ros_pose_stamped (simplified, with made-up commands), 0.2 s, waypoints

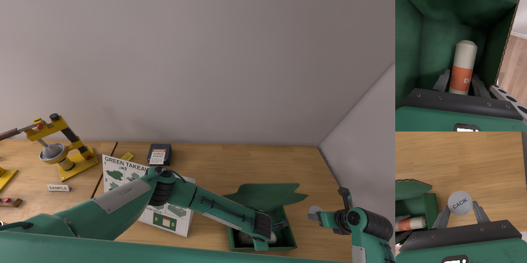R 358 -472 1010, 34 2 -94, 9 -100 1, 55. L 286 -239 904, 2 -21 -98, -100 -9 0, 55. Base. Camera 132 3 1732, 67 5 -74, 7 -100 0
right_pose: {position: {x: 0.3576, y: -0.4719, z: 1.0097}, orientation: {x: -0.984, y: -0.047, z: -0.172, w: 0.002}}
right_gripper: {position: 0.0554}
left_pose: {position: {x: 0.2863, y: -0.2390, z: 0.9040}, orientation: {x: 0.734, y: -0.671, z: 0.077, w: 0.070}}
left_gripper: {position: 0.0554}
base: {forward: 0.0000, left: 0.0000, turn_left: 0.000}

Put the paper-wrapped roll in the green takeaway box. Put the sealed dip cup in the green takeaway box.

right_pose: {position: {x: 0.3575, y: -0.4718, z: 1.0100}, orientation: {x: -0.984, y: -0.047, z: -0.172, w: 0.002}}
right_gripper: {position: 0.0519}
left_pose: {position: {x: 0.2861, y: -0.2390, z: 0.9061}, orientation: {x: 0.734, y: -0.671, z: 0.078, w: 0.069}}
left_gripper: {position: 0.0555}
base: {forward: 0.0001, left: 0.0001, turn_left: 0.000}
